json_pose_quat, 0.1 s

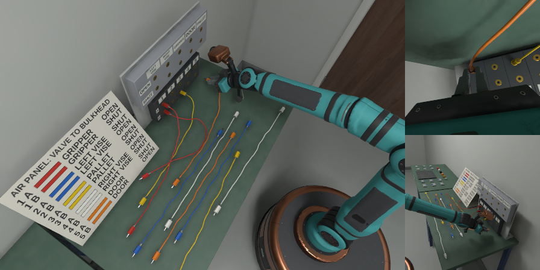R 850 -103 61, 82 2 -58, -3 100 0, 14. Camera 429 518 897, 29 -39 -87, -78 -62 2
{"arm": {"position": [0.850, -0.103, 0.061], "rotation": [0.460, -0.010, 0.888, 0.007], "gripper": 0.014}}

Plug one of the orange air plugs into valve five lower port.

{"arm": {"position": [0.874, -0.104, 0.057], "rotation": [0.470, -0.034, 0.882, 0.018], "gripper": 0.000}}
